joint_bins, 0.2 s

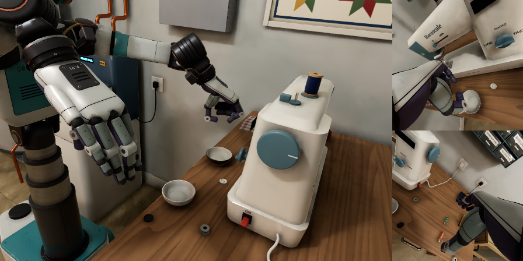R joints 85 46 -52 108 59 -98 48, 583 -194 255, 0 0 -100, 100 0 0, 93, tips 15 -10 122, 21 103 119, 4 105 123, -13 105 119, -28 101 98. L joints 82 44 -66 106 45 -103 80, 597 206 153, 0 0 -100, -86 -51 0, 10, tips 17 -27 103, 18 -67 104, 6 -36 86, -8 -31 77, -18 -32 69. Torso joints 306. Camera 850 -408 470, -42 78 -46, 86 51 6

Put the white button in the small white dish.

128 128 128 128 128 128 128 255 128 128 128 128 128 128 128 128 128 128 128 128 128 128 128 121 114 122 116 116 123 146 38 128 134 130 127 123 131 128 127 130 128 127 130 127 128 130 128
